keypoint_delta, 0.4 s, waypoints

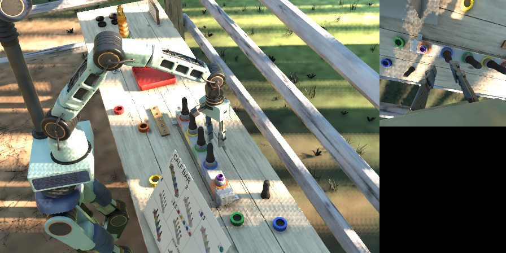R 43 1061 1151, 1 100 1, -73 0 69, 42. Base. Camera 1268, -3 65 76, 100 5 0

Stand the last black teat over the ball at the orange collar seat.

R596512433507498503526498519
